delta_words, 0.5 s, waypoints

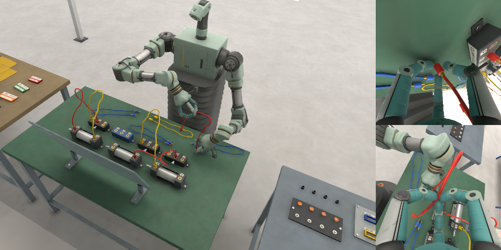R 86 950 1005, 60 71 -37, -53 0 -85, 6, tips 0 -11 132, 8 6 132, -9 7 131. L 121 1204 980, -55 82 15, -51 -19 -84, 24, tips 0 19 147, 17 -10 147, -18 -11 147. Base. Camera 1234, 4 71 70, 100 -6 0

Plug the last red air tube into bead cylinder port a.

R right 0 close 6t500503498i496497497m504497497 L right 0 close 24t500491499i490506499m509505499 B500500500
